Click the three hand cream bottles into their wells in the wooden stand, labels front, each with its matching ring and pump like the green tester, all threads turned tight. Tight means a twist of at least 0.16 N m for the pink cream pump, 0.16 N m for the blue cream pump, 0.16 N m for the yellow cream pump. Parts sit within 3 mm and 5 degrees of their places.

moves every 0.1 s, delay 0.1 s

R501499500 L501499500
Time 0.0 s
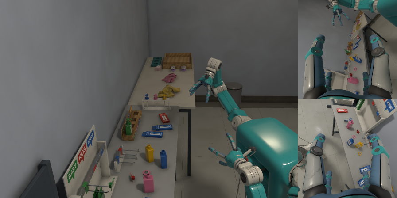C526 R565682629452573452448520583126t500427623i572500623m500572623r428500623e610700695 L580702523474508596594522524126t500573623i573500623m500427623r427500623e613758437

R501497500 L501497500
R501494500e500496500 L501494500e501494499
R501489500e500491501 L501489500e503489499
R502484501e501486501 L501484500e504485499
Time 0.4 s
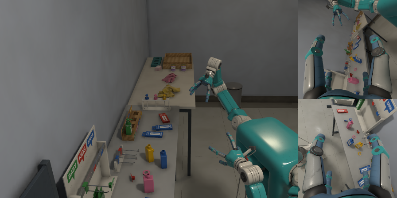C526 R565680629452573452448520583126t500427623i572500623m500572623r428500623e610697695 L580700523474508596594522524126t500573623i573500623m500427623r427500623e614755437

R502481501e502482501 L501481501e504481499
R501477500e504478500 L501477501e503477499
R501473500e506474499 L501473500e501474499
R501474500e506475499 L501474500e501476500
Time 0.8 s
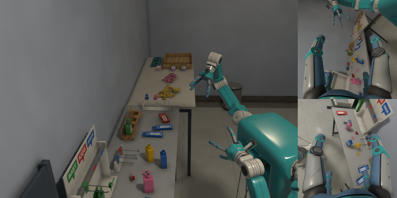C526 R565671630452573452448520583126t500427623i572500623m500572623r428500623e612688695 L580690523474508596594522524126t500573623i573500623m500427623r427500623e614745437

R501476500e505477500 L501476500e502477500
R500478500e503478501 L501478500e503479500
R500478500e502479501 L501478500e503479500
R501478500e503479501 L501478500e502479500
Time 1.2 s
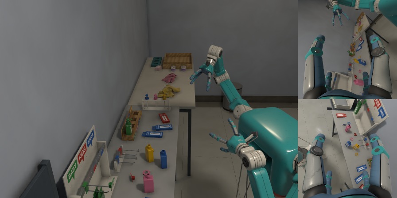C526 R565661630452573452448520583126t500427623i572500623m500572623r428500623e613677695 L580680523474508596595522524126t500573623i573500623m500427623r427500623e615735437

R501479500e503480501 L500479500e502480500
R500478500e503479500 L500478500e502479500
R500478500e502479501 L500479500e502480500
R501478500e502479500 L501478500e502479500
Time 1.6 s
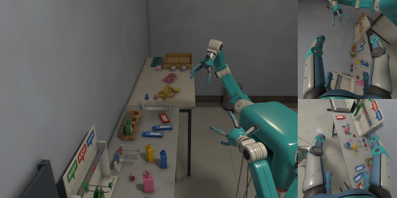C526 R565652629452573452448520583126t500427623i572500623m500572623r428500623e615668695 L580671523474508596594522524126t500573623i573500623m500427623r427500623e616726437

R501479500e501480501 L501479500e502480500
R501478500e502479500 L500478500e502479500
R500478500e501480500 L500479500e502480500
R500478500e501479500 L501478500e502479500
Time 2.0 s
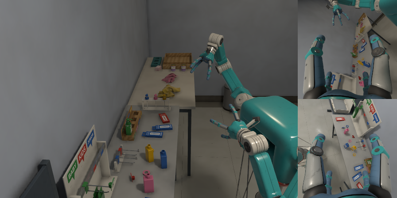C526 R565643629452574452448520583126t500427623i572500623m500572623r428500623e616658695 L580663523474508596595522524126t500573623i573500623m500427623r427500623e617717437

R501477500e501479500 L501478501e501479500
R501478500e501479500 L501478501e501478500
R500478500e500480500 L500478500e501479499
R500478500e500479500 L500478500e501479499
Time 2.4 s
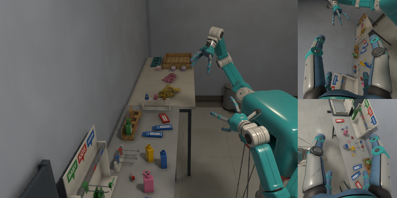C526 R565634629452573452448520583126t500427623i572500623m500572623r428500623e616649695 L580653523474508596595522524126t500573623i573500623m500427623r427500623e617708437

R501477500e501479500 L501478500e501479499
R501478500e500480500 L501478500e501479499
R501478500e500480500 L501477500e501479500
R500478500e500479500 L500477500e501479500
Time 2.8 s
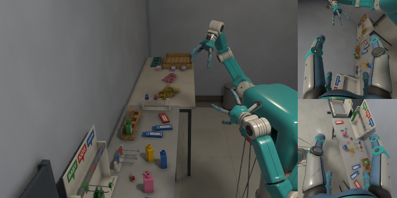C526 R565625629452573452448520583126t500427623i572500623m500572623r428500623e617639695 L580644523474508596595522524126t500573623i573500623m500427623r427500623e618698436

R500479501e498481501 L501479500e502480499
R501483501e494486502 L501483500e504483499
R501488500e494491502 L501488500e503488499
R500493500e497495501 L500493500e502493499
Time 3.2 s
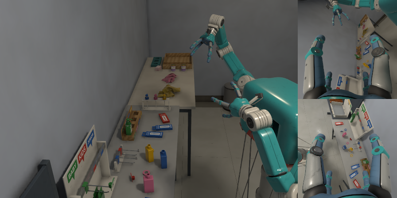C526 R565618630452574452448520583126t500427623i572500623m500572623r428500623e615633696 L580637523474508596595522524126t500573623i573500623m500427623r427500623e619691436

hold
hold
hold
hold
R501498500i501500500r499500500
